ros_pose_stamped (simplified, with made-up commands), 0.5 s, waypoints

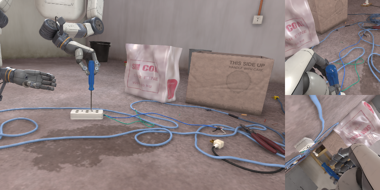R 391 -26 122, 74 67 3, -64 72 -28, 50, tips 15 14 124, 21 79 125, 4 79 125, -12 80 122, -27 82 109. L 434 156 194, 44 29 -85, 40 -91 -10, 12, tips 15 -33 123, 19 -60 126, 4 -60 124, -13 -52 122, -28 -55 109. Camera 1246 157 329, -93 25 -26, 24 97 7
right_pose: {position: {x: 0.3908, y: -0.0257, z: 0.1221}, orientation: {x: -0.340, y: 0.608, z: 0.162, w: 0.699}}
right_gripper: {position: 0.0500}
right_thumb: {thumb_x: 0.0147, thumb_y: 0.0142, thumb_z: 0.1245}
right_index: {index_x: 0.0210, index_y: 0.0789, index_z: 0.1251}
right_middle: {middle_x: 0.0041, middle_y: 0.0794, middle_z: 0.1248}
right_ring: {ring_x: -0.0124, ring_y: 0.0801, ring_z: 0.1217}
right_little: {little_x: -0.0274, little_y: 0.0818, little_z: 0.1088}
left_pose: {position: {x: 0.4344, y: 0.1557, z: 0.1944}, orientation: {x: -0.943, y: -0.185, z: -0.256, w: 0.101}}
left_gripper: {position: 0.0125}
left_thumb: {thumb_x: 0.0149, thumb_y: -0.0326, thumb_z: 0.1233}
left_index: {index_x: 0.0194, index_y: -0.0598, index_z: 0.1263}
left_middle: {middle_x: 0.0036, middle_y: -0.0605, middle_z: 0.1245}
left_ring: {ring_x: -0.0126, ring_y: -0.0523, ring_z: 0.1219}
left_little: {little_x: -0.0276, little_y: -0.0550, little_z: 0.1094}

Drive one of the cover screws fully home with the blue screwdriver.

right_pose: {position: {x: 0.3908, y: -0.0256, z: 0.1222}, orientation: {x: -0.340, y: 0.608, z: 0.162, w: 0.699}}
right_gripper: {position: 0.0499}
right_thumb: {thumb_x: 0.0148, thumb_y: 0.0140, thumb_z: 0.1247}
right_index: {index_x: 0.0210, index_y: 0.0791, index_z: 0.1251}
right_middle: {middle_x: 0.0041, middle_y: 0.0796, middle_z: 0.1248}
right_ring: {ring_x: -0.0124, ring_y: 0.0799, ring_z: 0.1217}
left_pose: {position: {x: 0.4311, y: 0.1615, z: 0.1965}, orientation: {x: -0.943, y: -0.185, z: -0.256, w: 0.102}}
left_gripper: {position: 0.0005}
left_thumb: {thumb_x: 0.0182, thumb_y: -0.0627, thumb_z: 0.1095}
left_index: {index_x: 0.0196, index_y: -0.0402, index_z: 0.1183}
left_middle: {middle_x: 0.0045, middle_y: -0.0466, middle_z: 0.1175}
left_ring: {ring_x: -0.0126, ring_y: -0.0520, ring_z: 0.1219}
left_little: {little_x: -0.0279, little_y: -0.0558, little_z: 0.1094}
